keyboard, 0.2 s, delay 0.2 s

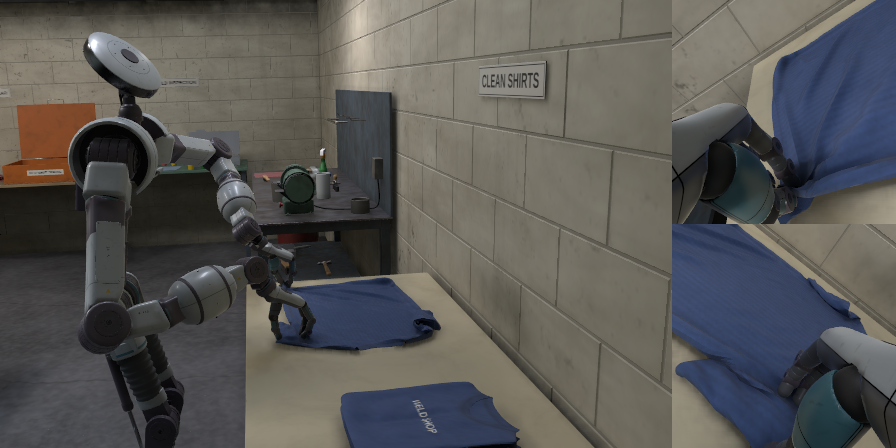R -161 753 1867, 0 100 1, 95 -1 30, 54, tips 22 21 153, 30 95 155, 6 95 154. L -216 743 2351, 7 100 3, -95 7 -31, 0, tips 23 -51 152, 34 -68 155, 5 -63 153. Base. Camera 774, -1 22 98, 100 3 0

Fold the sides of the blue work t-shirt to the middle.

R> r1 thumb 0 1 0 index 0 -1 0 middle 0 -1 0
